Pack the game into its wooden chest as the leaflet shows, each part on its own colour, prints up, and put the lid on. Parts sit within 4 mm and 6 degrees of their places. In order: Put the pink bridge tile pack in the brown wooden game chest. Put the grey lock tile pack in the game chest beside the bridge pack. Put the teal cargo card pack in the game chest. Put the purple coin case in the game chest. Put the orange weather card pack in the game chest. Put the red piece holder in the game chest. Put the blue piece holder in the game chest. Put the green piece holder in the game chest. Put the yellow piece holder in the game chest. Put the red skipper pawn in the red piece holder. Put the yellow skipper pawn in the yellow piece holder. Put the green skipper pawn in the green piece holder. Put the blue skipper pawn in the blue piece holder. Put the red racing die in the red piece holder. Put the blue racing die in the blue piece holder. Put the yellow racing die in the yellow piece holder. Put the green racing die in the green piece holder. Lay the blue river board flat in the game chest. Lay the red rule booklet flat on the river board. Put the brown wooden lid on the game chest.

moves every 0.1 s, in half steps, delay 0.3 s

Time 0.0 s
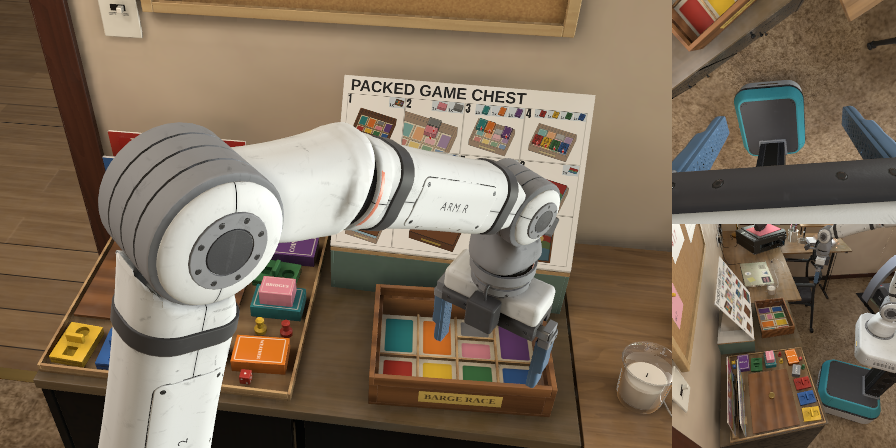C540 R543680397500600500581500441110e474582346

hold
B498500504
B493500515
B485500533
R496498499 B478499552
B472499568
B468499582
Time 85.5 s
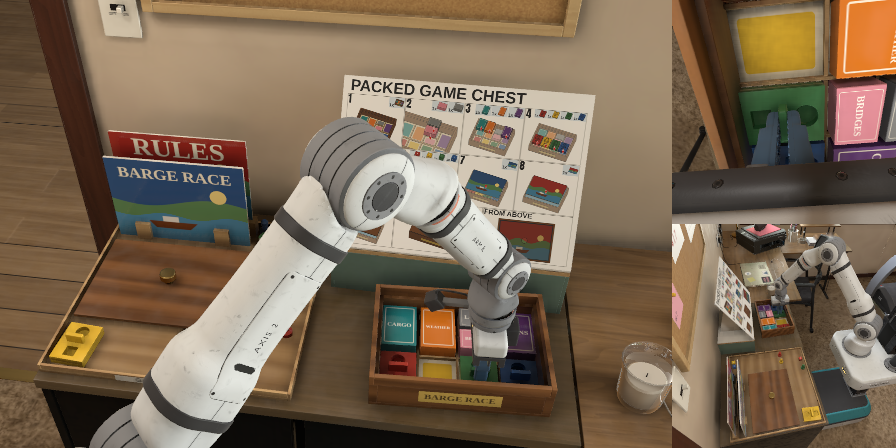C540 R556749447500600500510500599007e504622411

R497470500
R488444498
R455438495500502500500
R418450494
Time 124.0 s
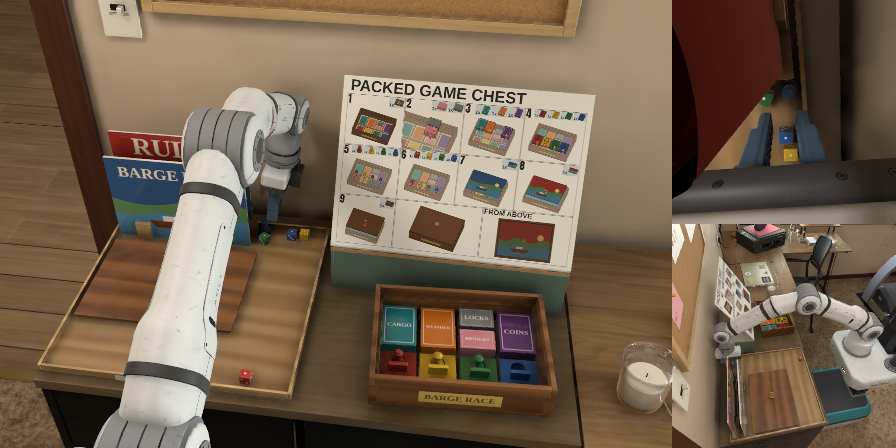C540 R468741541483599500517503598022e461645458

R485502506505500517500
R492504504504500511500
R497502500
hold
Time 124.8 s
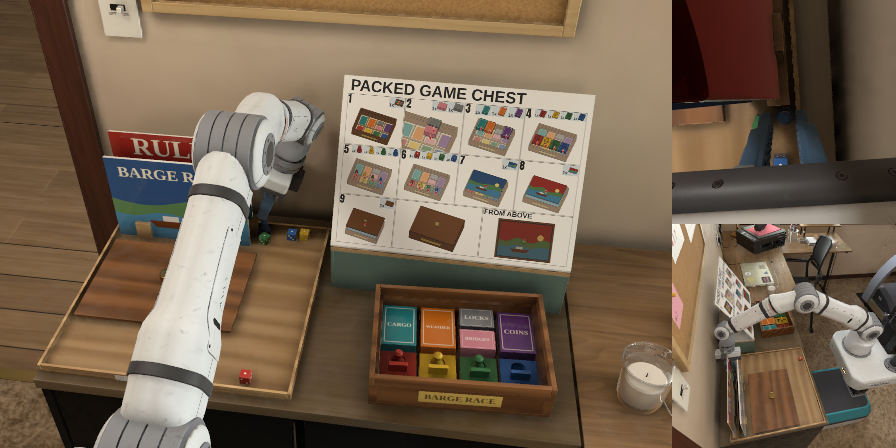C540 R463741543465593506515499599022e464646458

R500528500
R500516500
hold
hold
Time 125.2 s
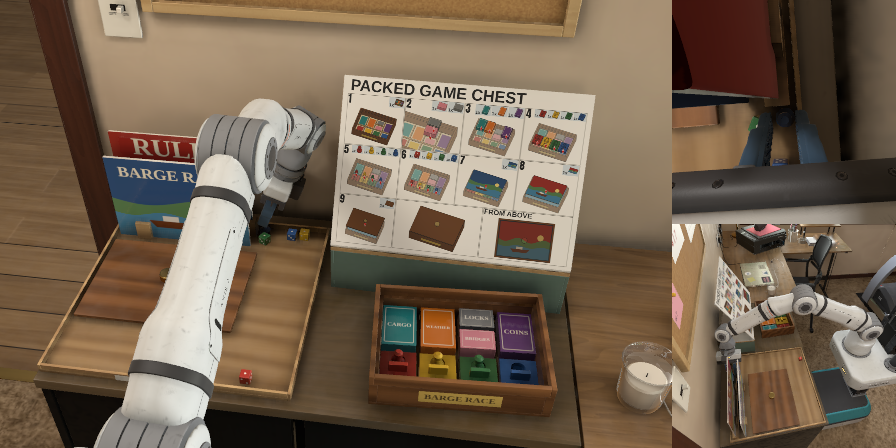C540 R463747543464593506516500599022e465649459

R500498500500500500478
hold
hold
hold
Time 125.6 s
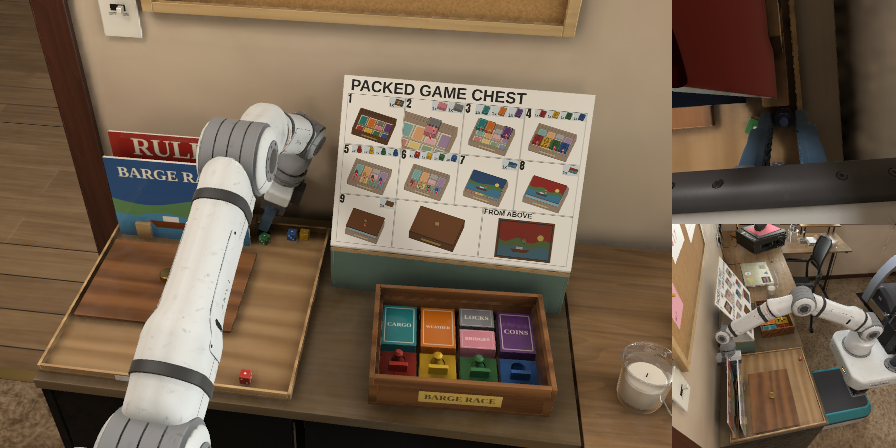C540 R463749543464593506516500599022e465650460

R501496498
R501478498
R501458498
R502450497500500497500
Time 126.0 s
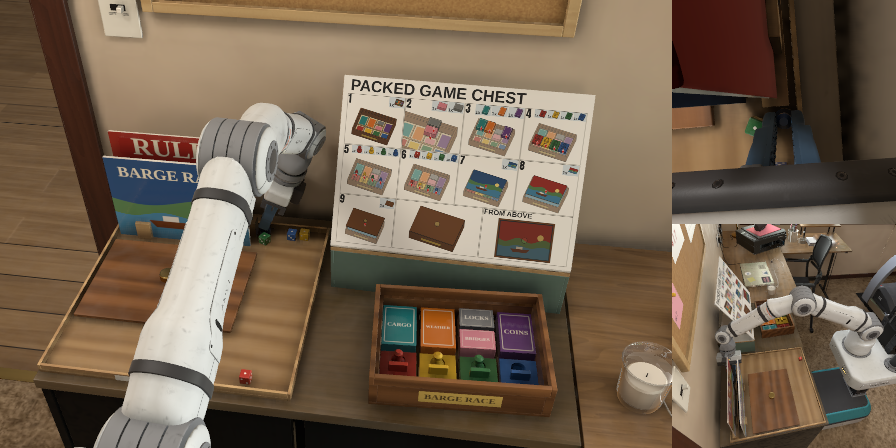C540 R463749543464593506516500599014e465650460

R504456495497500495500
R509472492493498489500
R514486488490498484500
R517494488488498483500
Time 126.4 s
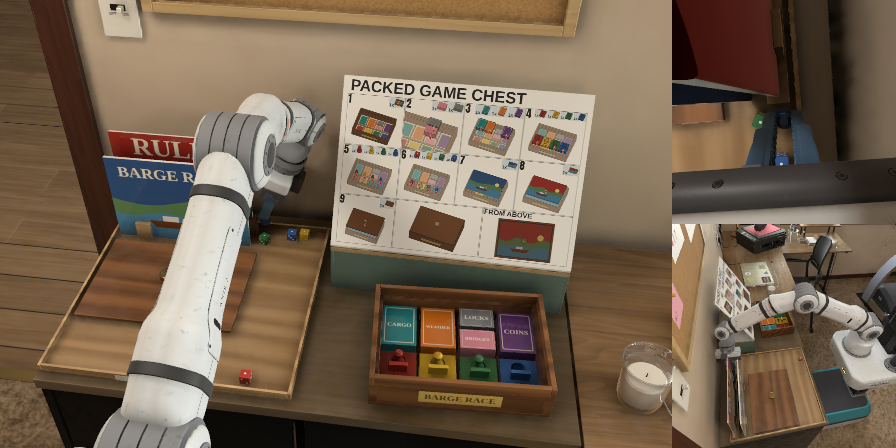C540 R463741543466594506516500599014e465646458

R516496487488498483500
R516498487491498483500
R518498487489498481500
R520498485489498478500
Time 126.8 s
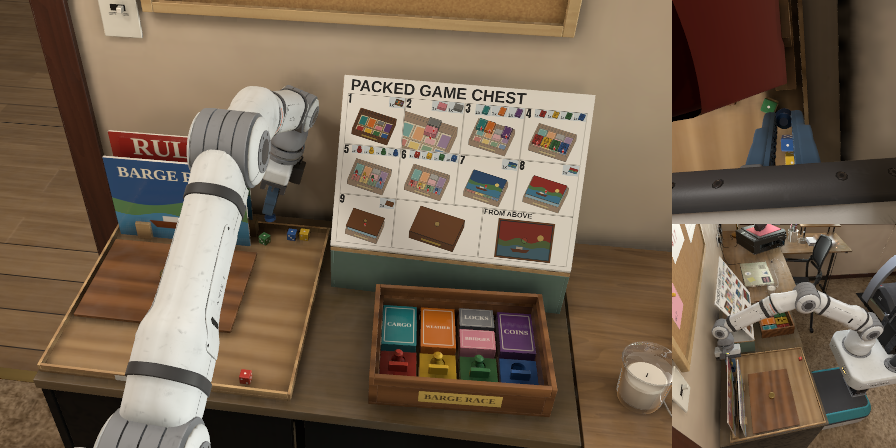C540 R466738541475597498515506599014e463645458

R521500483486500476500
R525498479484502472500
R530496478485506468500
R526494480489514468500
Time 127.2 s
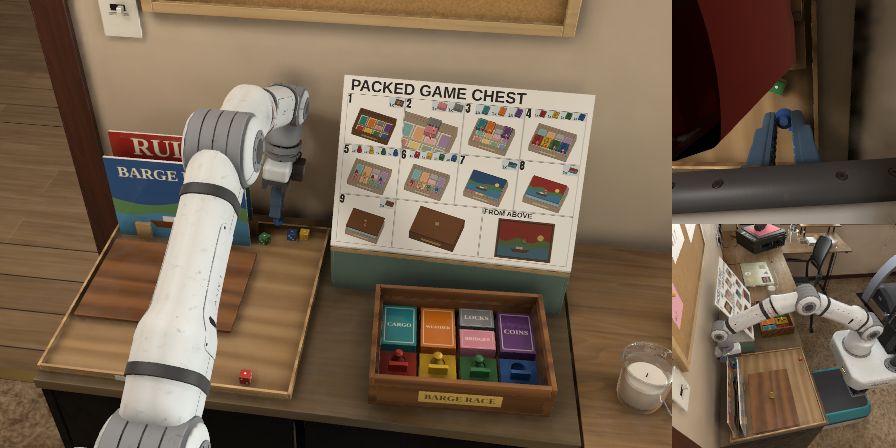C540 R470738538489599490515512598014e461645458

R519492482496522473500
R511492486502530481500
R503492492509534489500
R496492492511536493500
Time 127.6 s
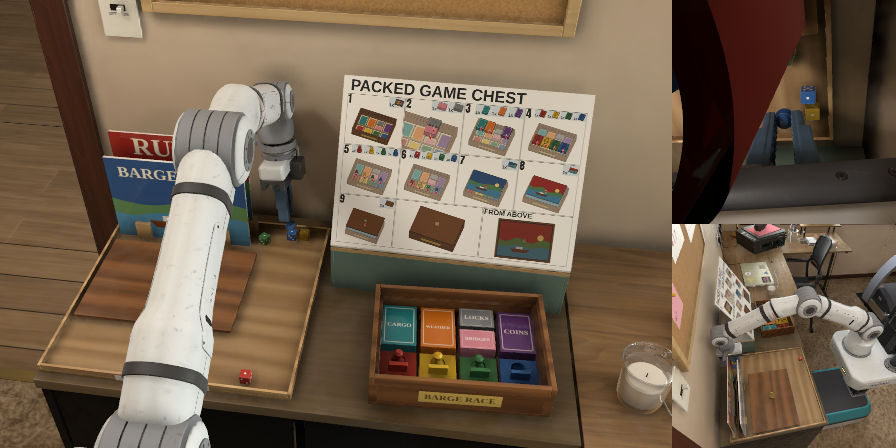C540 R475737533509598480525517595014e458646459

R492492484510536497500
R492488468508536499500
R497484449509538502500
R508478432512536504500
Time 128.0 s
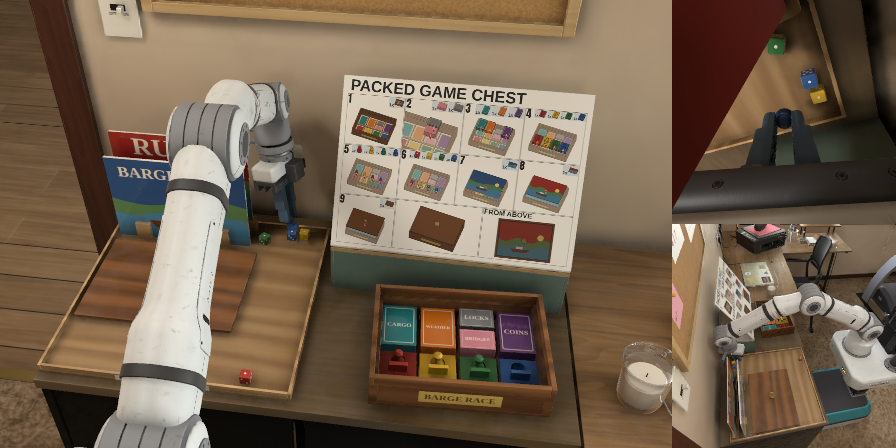C540 R476735531513598483549509587014e457642457

R518476420516534505500
R529478413518532507500
R540482412519532508500
R557488415517530508500
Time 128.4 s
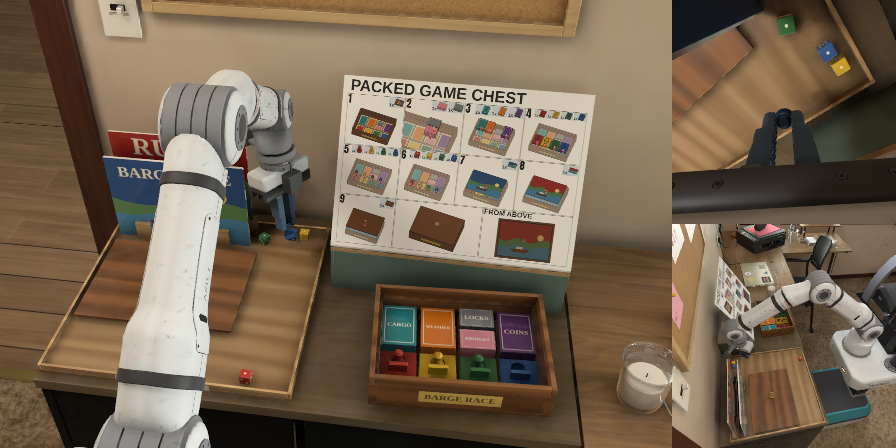C540 R476732520507599488570503571014e457630449

R572492422513530506500
R583496431512528507500
R590498439512526507500
R593498444512524504500
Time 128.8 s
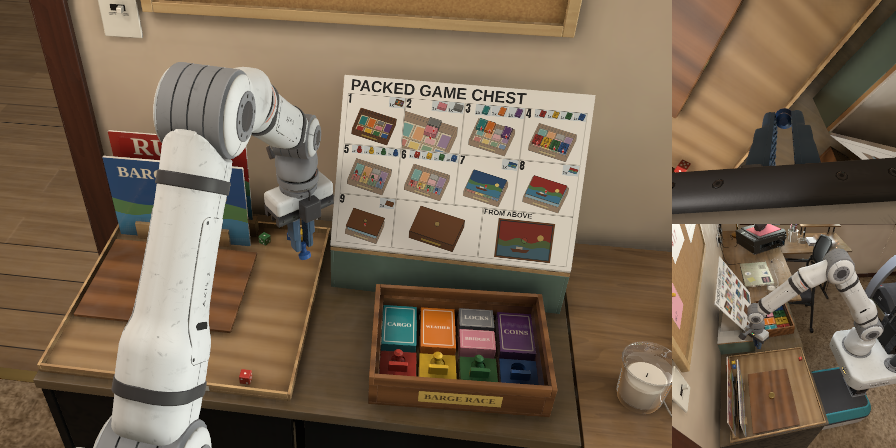C540 R485729502501600501584499554014e462615432

R595500448510522503500
R597504449510522503500
R597508449510520503500
R597508449510520503500
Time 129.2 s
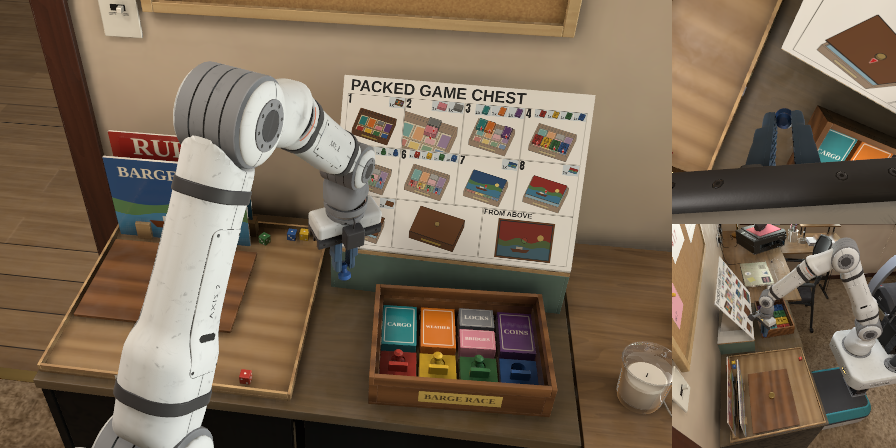C540 R504728489498599510593498537014e470610421

R597508449510520503500
R598510450510520503500
R598512450510520503500
R598512450509520502500
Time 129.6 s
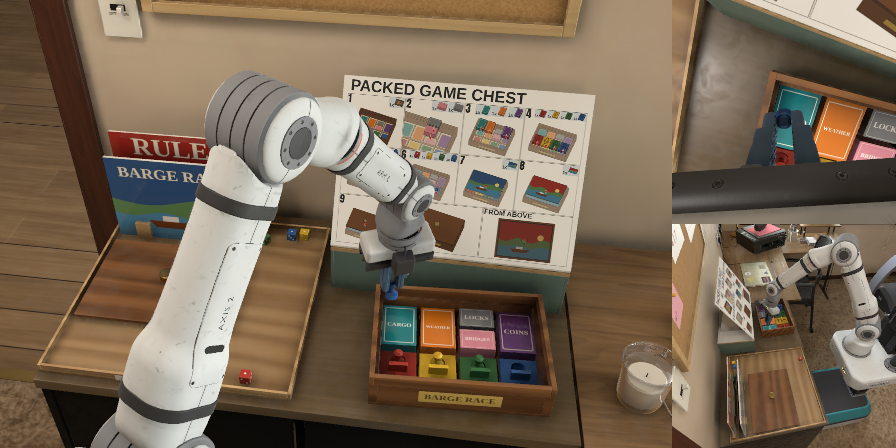C540 R524730477497598518598499522014e480609415

R600512449510518500500
R598512448510518500500
R597514449510520500500
R594516452510518500500
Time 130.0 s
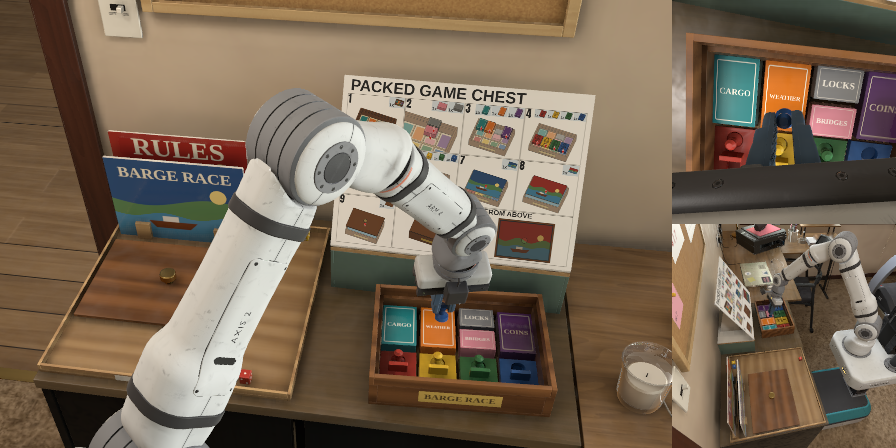C540 R545732466498597526600500508014e491612409

R586516456510516500500
R569514465507514501500
R546514475504510498500
R522510489
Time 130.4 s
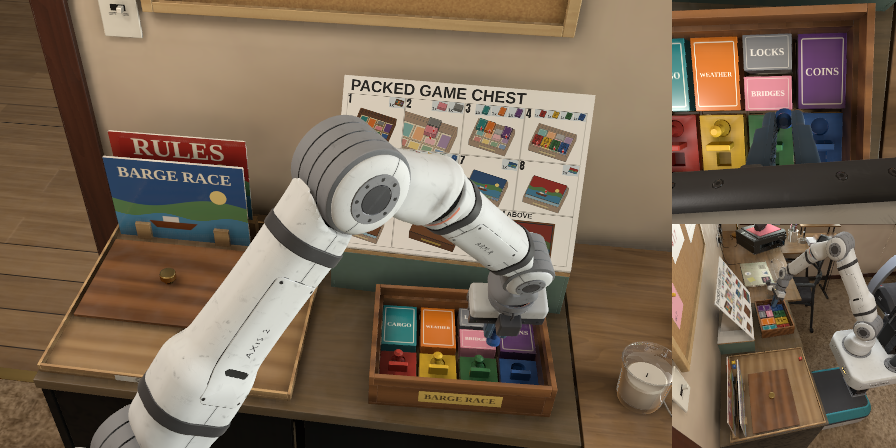C540 R565736456501594533600500495014e502617404

hold
R500498500500500500500
hold
R500502500
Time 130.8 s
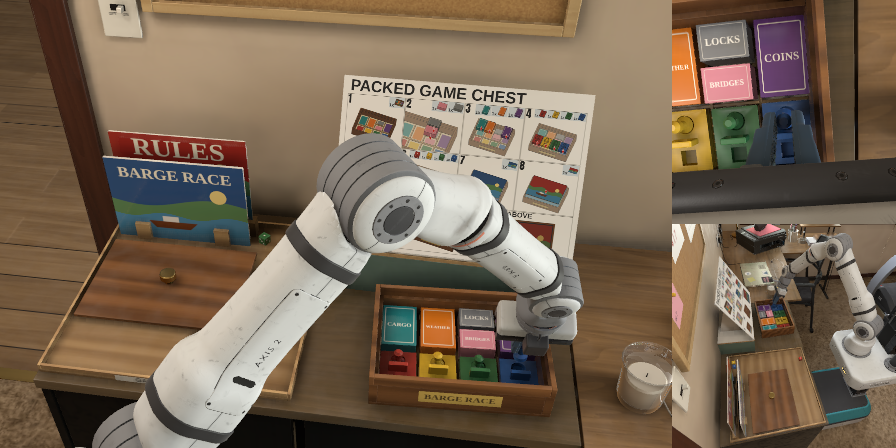C540 R573738451504593536599500489014e508620401

R500520500
R501538498
R501540498
R500528497
R498514499
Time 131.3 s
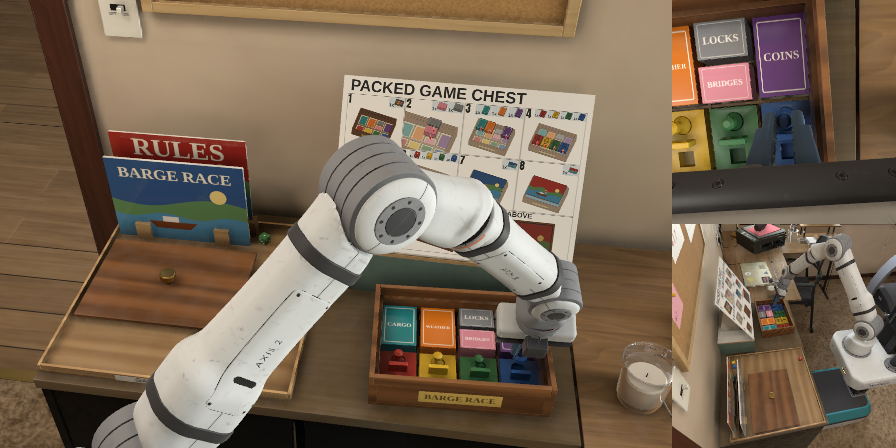C540 R573741451504593536599500489014e509621401

hold
hold
hold
R500504500
